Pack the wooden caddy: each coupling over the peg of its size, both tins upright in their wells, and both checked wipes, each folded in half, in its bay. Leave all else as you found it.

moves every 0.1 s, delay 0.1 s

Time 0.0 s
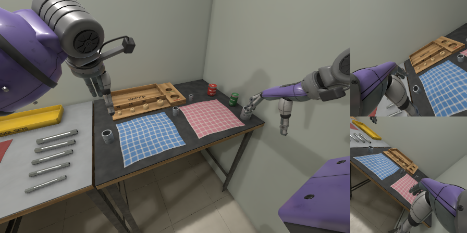C538 R569569333500600500450500586096t515488623i521606624m504606625r487607622e603479256 L451554337500600500551500414096t515512623i521394624m504394625r487393622e416528261 E470538

hold
R500497500e497494501 L500497500e502503501
R500491500e492482503 L500489500e506505502
R500482500501500500500e489471504 L500480500501500500500e509502503
R500474500e488466503 L500473500e512496502
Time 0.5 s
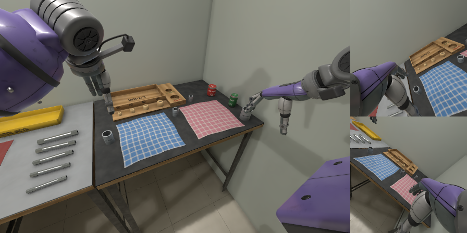C538 R569568334500600500450500586096t515488623i521606624m504606625r487607622e601478257 L451553338500600500551500414096t515512623i521394624m504394625r487393622e417531262 E470538

R500469500e489464500 L501468499501500501500e514491502
R500473500500500501500e492468502 L500472499e512489501
R500477500e495472503 L500477500e511488499
R500479500e497473504 L500480500e511487498
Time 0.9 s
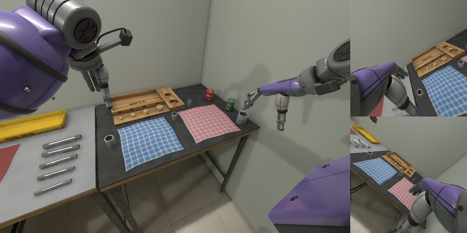C538 R567567336499600501450499586096t515488623i521606624m504606625r487607622e595474260 L449551340499600501551501414096t515512623i521394624m504394625r487393622e420538265 E470538

R500478500e497472504 L501479500e512486497
R501481500e496472507 L500482500e514489497
R500487500e498475511 L500489501499500500500e515493495
R500496500499500499500e497484511 L500499501499500499500e514502497
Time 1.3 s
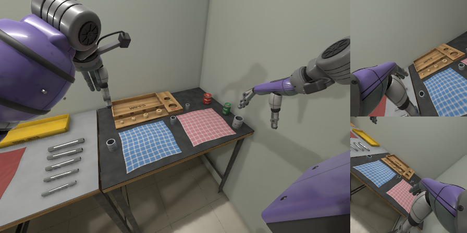C538 R565568340499600501450499586096t515488623i521606624m504606625r487607622e592472265 L448552343499600501551501414096t515512623i521394624m504394625r487393622e423542267 E470538

L499505501e508506499
L499505500499500500500e503506501
hold
hold
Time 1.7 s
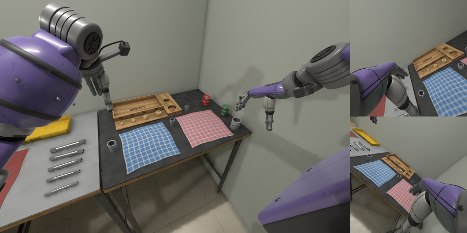C538 R564572342500600500449500586096t515488623i521606624m504606625r487607622e590473270 L446557346500600500550500414096t515512623i521394624m504394625r487393622e426547268 E470538

hold
B505498499
B514495497
B525490495
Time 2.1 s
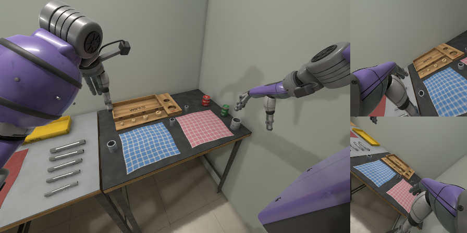C538 R564571342500600500450500586096t515488623i521606624m504606625r487607622e590473270 L446557346500600500550500414096t515512623i521394624m504394625r487393622e426547268 E470538

R499501504 B536486493
B546482491
B553479489
B558477488
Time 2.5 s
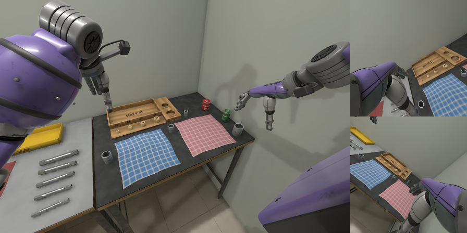C538 R564572342500600500450500586096t515488623i521606624m504606625r487607622e590473270 L446557346500600500550500414096t515512623i521394624m504394625r487393622e425547269 E470538

B562475487
B564475486
B565474486
B563475487
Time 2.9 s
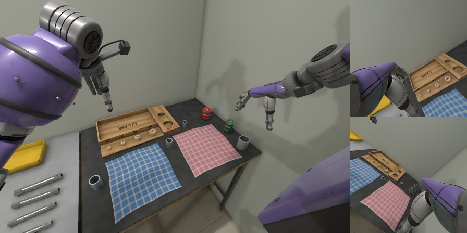C538 R564572342500600500450500586096t515488623i521606624m504606625r487607622e591473267 L446557346500600500550500414096t515512623i521394624m504394625r487393622e426547264 E470538

B558477488
B554479489
B545482491
B538485492
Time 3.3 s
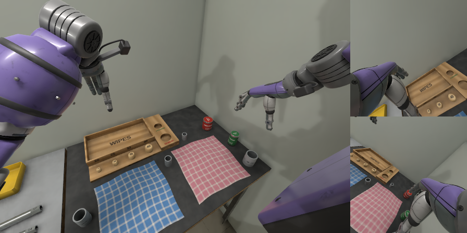C538 R564572342500600500450500586096t515488623i521606624m504606625r487607622e591473267 L446557346500600500550500414096t515512623i521394624m504394625r487393622e426547265 E470538

B527490494
B516494497
hold
hold
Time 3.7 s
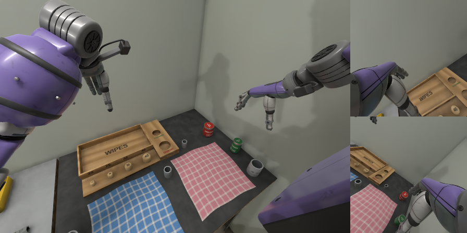C538 R564572341500600500450500586096t515488623i521606624m504606625r487607622e590472269 L446557345500600499550499414096t515512623i521394624m504394625r487393622e426547267 E470538

hold
hold
hold
hold
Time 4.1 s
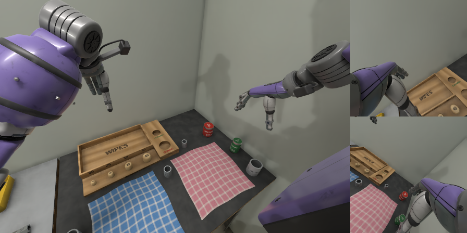C538 R564571342500600500450500586096t515488623i521606624m504606625r487607622e590473270 L446557346500600500550500414096t515512623i521394624m504394625r487393622e426547269 E470538

hold
hold
L500500500 E505505
E525524
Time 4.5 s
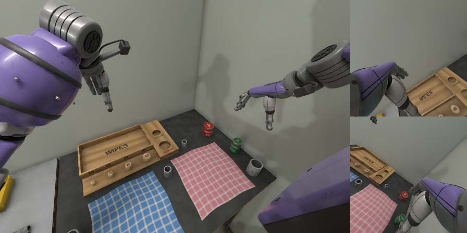C538 R564572342500600500450500586096t515488623i521606624m504606625r487607622e590473270 L446557346500600500550500414096t515512623i521394624m504394625r487393622e426547268 E470538

E552549
E572568
E572567
E550547
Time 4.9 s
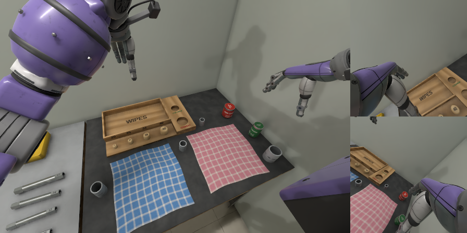C549 R585567329500600500468500595096t515488623i521606624m504606625r487607622e597469254 L471553356500600500532500405096t515512623i521394624m504394625r487393622e435543285 E481549

hold
hold
hold
hold
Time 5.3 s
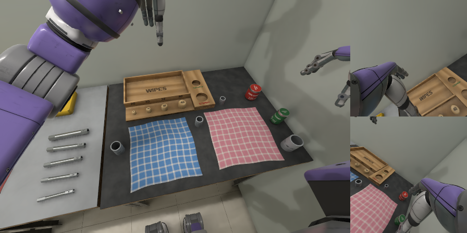C556 R598565319500600500480500598096t515488623i521606624m504606625r487607622e599466243 L487550361500600500520500402096t515512623i521394624m504394625r487393622e443541294 E488556

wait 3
R500501501
R499502505502499500500
R498503510504498500500
R496504514505498500500
R495505519507498501500
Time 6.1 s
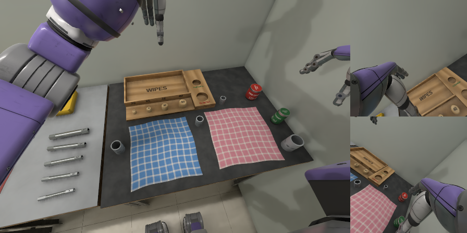C556 R598566320500600502479498598096t515488623i521606624m504606625r487607622e601468243 L488550361500600500520500402096t515512623i521394624m504394625r487393622e443541295 E489556

R493506524509498501500
R492507528510497501500
R491508530511498500500
R490508533512499500500
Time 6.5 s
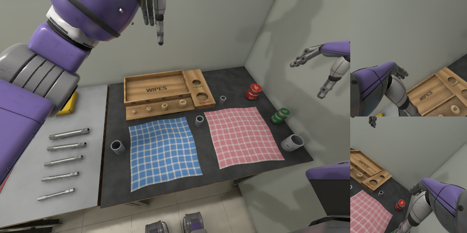C556 R595568331498599514476486596096t515488623i521606624m504606625r487607622e608476245 L488550361500600500520500402096t515512623i521394624m504394625r487393622e443541295 E489556

R489507535513500500500e525541509
R488507536513501501500e525548510
R487508536513502501500e522553512
R487508536512504501500e518556514
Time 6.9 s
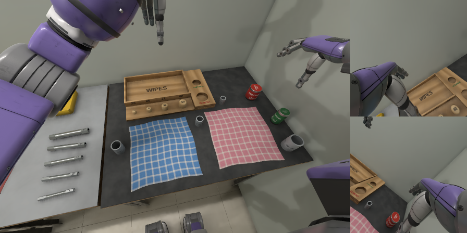C556 R590571345498595530476470592096t515488623i521606624m504606625r487607622e618491250 L488550361500600500520500402096t515512623i521394624m504394625r487393622e443541295 E489556

R486508535510506501500e514559515
R486509533508507501500e509562517
R484512531506507502500
R484513528504508502500
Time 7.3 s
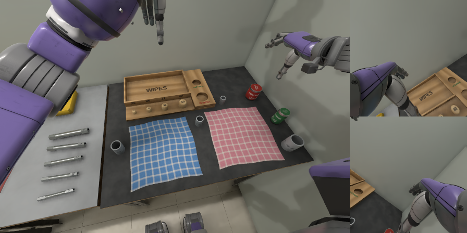C556 R585574360499590543483457589096t515488623i521606624m504606625r487607622e623514256 L488550361500600500520500402096t515512623i521394624m504394625r487393622e443541295 E489556

R483517523501508503500
R480517520498507503500
R479518515495506503500e481556519
R479519511493506502500e477556517
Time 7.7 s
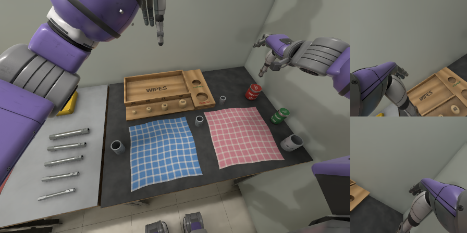C556 R578581370500590544494456589096t515488623i521606624m504606625r487607622e621539264 L488551361500600500520500402096t515512623i521394624m504394625r487393622e443541295 E489556

R483517507492506500500e473552515
R486513504491505498500e471546514
R486514499489503498500e470541513
R485517494487501499500e468538512
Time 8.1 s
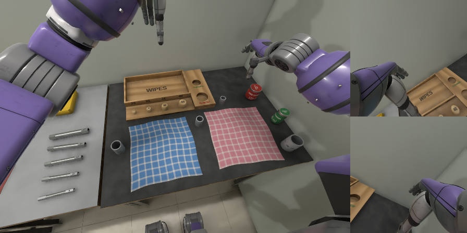C556 R571587373503594534501466594096t515488623i521606624m504606625r487607622e610560270 L488550361500600500520500402096t515512623i521394624m504394625r487393622e443540295 E489556

R485515492487500499500e469531509
R484515490487498500500e470527508
R484514490488497501500e473523507
R485512489489497502500e476519506
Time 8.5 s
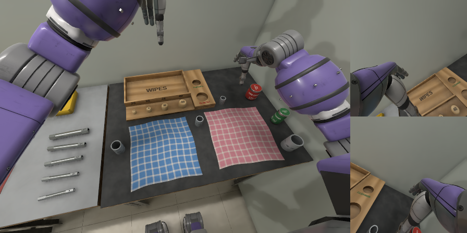C556 R565594369503599516501484599096t515488623i521606624m504606625r487607622e598574274 L488550361500600500520500402096t515512623i521394624m504394625r487393622e443540295 E489556

R487509490491497501500e479514504
R490507492493497501500e484510503
R492506494495498501500e488507502
R496504496497499501500e493505502
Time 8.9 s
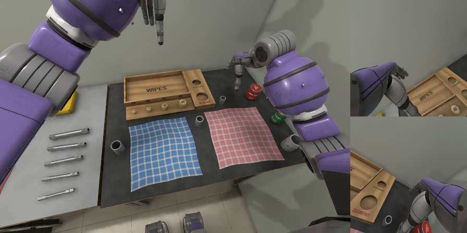C556 R559598365501600503497497600096t515488623i521606624m504606625r487607622e589580276 L488550361500600500520500402096t515512623i521394624m504394625r487393622e443540295 E489556

R498501498e497502501
hold
hold
hold
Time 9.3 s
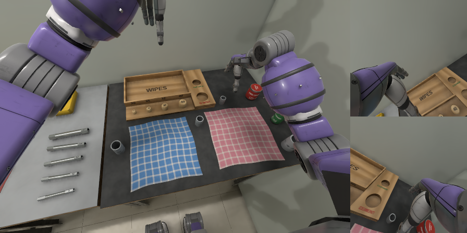C556 R558599363500600500496500600096t515488623i521606624m504606625r487607622e587581276 L488550361500600500520500402096t515512623i521394624m504394625r487393622e443540295 E489556

R500513500t500502501i500498501m500498500r500498500
R499527500t500507501i500493501m500492500r500492500
R499541500499500500500t500511501i500489501m500488500r500488500
R498545500t500512500i500487500m500488500r500488500
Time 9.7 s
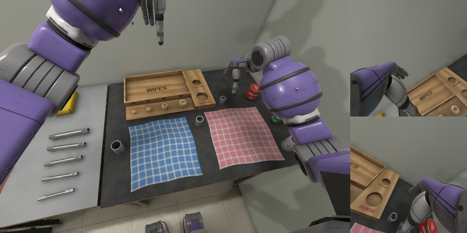C556 R558604363500600500496500600096t515491624i521602625m504603625r488603622e587583274 L488550361500600500520500402096t515512623i521394624m504394625r487393622e443541295 E489556

R499542500t500512500i500489500m500488500r500488500
R499533500t500512500i500489500m500488500r500488500
R499518500t500507500i500490500m500488500r500489500
Rt500511500i500495500m500498500r500495500
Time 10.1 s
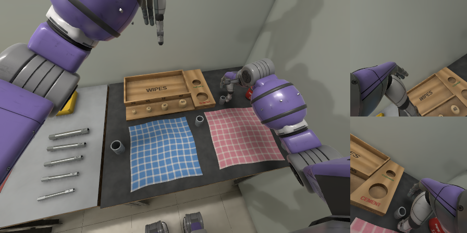C556 R558620363500600499496501600065t515506624i521587626m504587625r488587622e584586270 L488550361500600500520500402096t515512623i521394624m504394625r487393622e443540295 E489556

R500500500t500501500i500499500m500499500
Rt500502500i500498500m500499500r500498500
R500501500t501512499i500490499m500493499r500493500
R500507500500499499500t500505500i500495500m500496500r500495500
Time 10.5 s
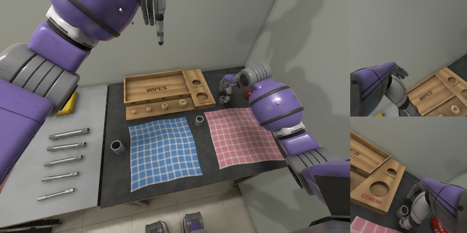C556 R557622363500600500496500600054t515512624i521581625m504582625r488581622e584587270 L488550361500600500520500402096t515512623i521394624m504394625r487393622e443540295 E489556

R500514500t500507500i500493500m500492500r500492500
R500518500t499508500i500491500m500489500r500489500
R500516500t499510500i500488500m500488500r500488500
R500510500t500510500i500493500m500489500r500494500
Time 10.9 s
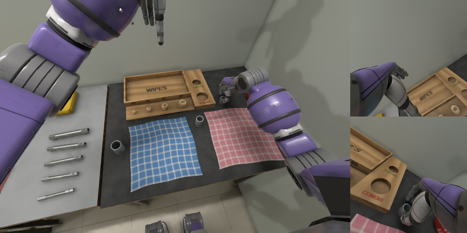C556 R557627363501600500495500600034t515522624i521571625m504572625r488571622e583588269 L488550361500600500520500402096t515512623i521394624m504394625r487393622e443540295 E489556

R500504500t500503500i500495500m500495500r500495500
Rt500502499m500500499r500496500
Rt502517494i500490497m500497498r500495500
Rt504531487i499483493m500492496
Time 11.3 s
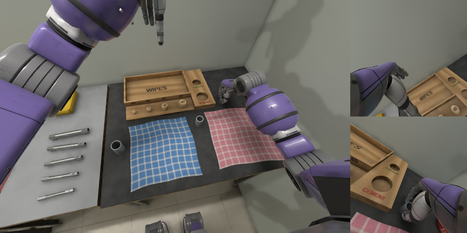C556 R557629363501600500495500600021t515528624i521564626m504564625r488562622e583588269 L488550361500600500520500402096t515512623i521394624m504394625r487393622e443540295 E489556

Rt504533486i499480492m500490497
Rt503523491i499484494m501493497
Rm501492497
Rt503521492m501493497
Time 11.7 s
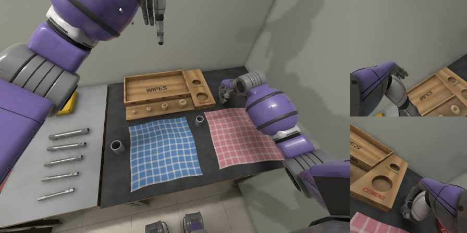C556 R557629363501600500495500600017t515532623i522563625m504564625r488559622e583588269 L488550361500600500520500402096t515512623i521394624m504394625r487393622e443540295 E489556

Rt502520493i499485495
R500498500i499486495
R499487500t502519494
R496475499t502518494m500494498
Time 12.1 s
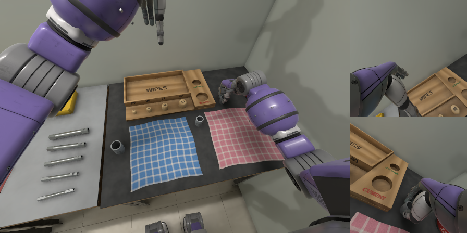C556 R558629363501600500495500600017t515532623i522563625m504564625r488559622e583588269 L488550361500600500520500402096t515512623i521394624m504394625r487393622e443540295 E489556

R482469497501498500500
R466473494500495501500
R452482493500493501500t503520493
R447492492500493500500t503523491i498484494m501492497
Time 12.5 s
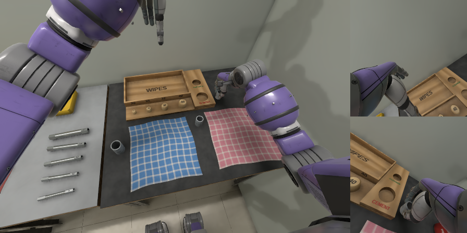C556 R550619362500600500492500600017t515531623i522563625m504564625r488559622e582588271 L488550361500600500520500402096t515512623i521394624m504394625r487393622e443540295 E489556

R445497491500493500500t503522492i498485494m501493497
R444498490500493500500t503519494i499487496m500494498
R445498490500492500500t503521493i499485495m500493498
R446499490499492500500
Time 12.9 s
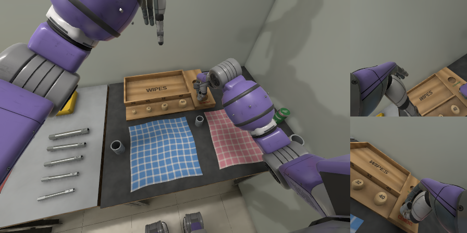C556 R526616358500600501481500598017t515531623i521563625m504564625r488559622e572590274 L488550361500600500520500402096t515512623i521394624m504394625r487393622e443540295 E489556

R445499491500493501500t503522492i499484494m501493497
R445500491500493501500t503521492i500485494
R445501491500493501500t503520493i500485495
R444501490500492500500e473496512
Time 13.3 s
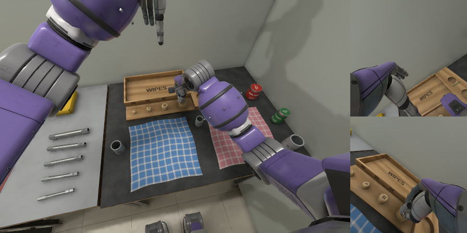C556 R503616354500600500471500596017t515531624i522563625m504564625r488559622e560592278 L488550361500600500520500402096t515512623i521394624m504394625r487393622e443540295 E489556

R444501490500492500500t503522492e482489519
R446501491500493500500t503523491i498484494m500493497e486483524
R445502491500493501500t503526490i498482493m500492497e480484521
R446503491500493501500t503525490e471489513
